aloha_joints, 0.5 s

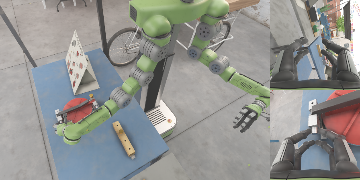R joints 77 26 25 42 99 105 -11, 26 -778 846, -70 -24 -67, 0 94 -34, 15, tips 18 -16 146, 18 15 145, -18 7 143, -18 -7 143. L joints 12 -5 79 20 113 -116 112, 576 57 1011, 15 -95 -28, -30 -31 90, 36, tips 18 26 147, 18 -26 147, -18 -26 147, -18 26 147. Torso joints 684. Base. Camera 601 -633 1768, -52 33 -79, 50 87 4
[0.215, -0.080, 1.381, 0.352, 1.969, -2.016, 1.950, 0.29, 0.018, 0.026, 0.147, 0.018, -0.026, 0.147, -0.018, -0.026, 0.147, -0.018, 0.026, 0.147, 1.342, 0.447, 0.437, 0.725, 1.728, 1.834, -0.196, 0.12, 0.018, -0.016, 0.146, 0.018, 0.015, 0.145, -0.018, 0.007, 0.143, -0.018, -0.007, 0.143, 0.684, 0.000, 0.000, 0.000]

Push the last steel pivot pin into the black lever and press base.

[0.214, -0.079, 1.380, 0.352, 1.968, -2.016, 1.950, 0.29, 0.018, 0.026, 0.147, 0.018, -0.026, 0.147, -0.018, -0.027, 0.147, -0.018, 0.027, 0.147, 1.346, 0.443, 0.438, 0.728, 1.728, 1.831, -0.198, 0.33, 0.018, -0.027, 0.146, 0.018, 0.031, 0.147, -0.018, 0.025, 0.147, -0.018, -0.025, 0.147, 0.684, 0.000, 0.000, -0.001]
